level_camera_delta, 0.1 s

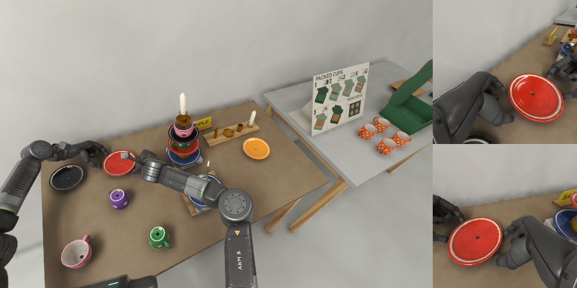R -258 771 508, -57 82 7, 12 0 99, 32, tips 15 15 125, 16 79 126, 6 43 75, -10 40 66, -21 39 60. L -406 771 527, 57 82 -6, -11 0 -99, 32, tips 15 -14 124, 15 -79 125, 6 -44 75, -10 -40 66, -22 -39 60. Base. Camera 786, 8 76 64, 99 -10 0

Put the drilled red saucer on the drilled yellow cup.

R494502500500500500499t500500500i500500500m500500500r500500500l500500501 L507501498500500500501t500500500i500500500m500500500r501500500l500499500 B500500500
